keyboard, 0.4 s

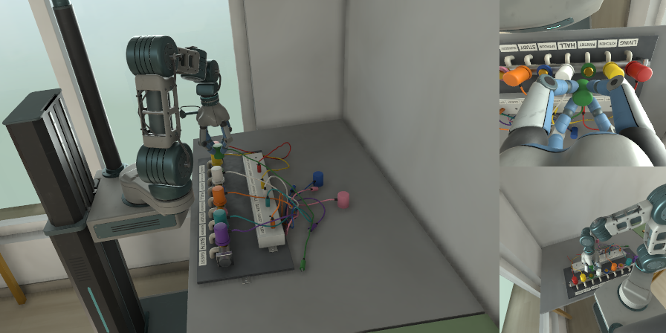R -170 625 1178, 1 100 -1, 66 0 75, 27, tips 0 -23 156, 23 0 157, 0 23 157, -24 0 157. Base. Camera 782, -5 52 85, 100 10 0

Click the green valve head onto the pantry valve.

> a14 f24 w8 q2 x15
